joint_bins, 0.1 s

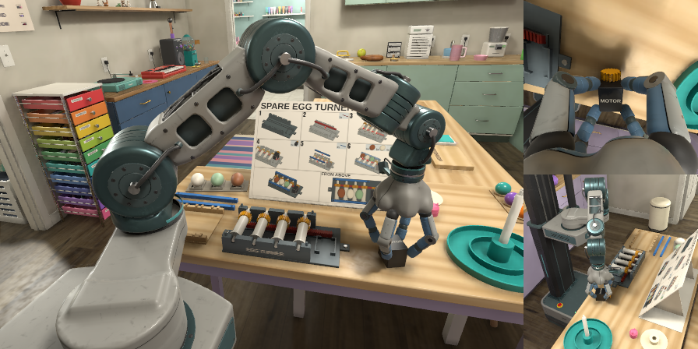R joints -22 82 47 77 0 55 53, 445 -352 51, 0 0 -100, -41 -91 0, 55, tips 0 -37 157, 37 0 157, 0 37 157, -38 0 157. Torso joints 582. Base. Camera -148 -249 493, 85 27 -44, 28 -96 -4

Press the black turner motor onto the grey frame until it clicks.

125 131 123 127 128 132 128 63 128 128 128 128 128 128 128 128 128 128 128 128 127 128 128 128
